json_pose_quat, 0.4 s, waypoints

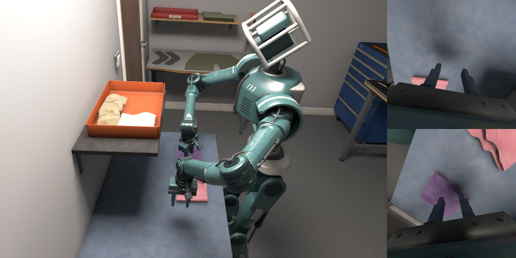R 345 -89 84, -8 -22 -97, 56 80 -22, 34. L 382 275 118, 7 1 -100, 100 -1 7, 49. Base. Camera 389 1068 1028, -4 -83 -56, -100 1 6
{"right": {"position": [0.345, -0.089, 0.084], "rotation": [0.005, -0.293, -0.949, 0.115], "gripper": 0.034}, "left": {"position": [0.382, 0.275, 0.118], "rotation": [0.021, 0.709, 0.704, 0.029], "gripper": 0.049}, "base": [0.000, 0.000, 0.000]}

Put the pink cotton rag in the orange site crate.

{"right": {"position": [0.361, -0.124, 0.096], "rotation": [0.007, -0.487, -0.871, 0.058], "gripper": 0.041}}
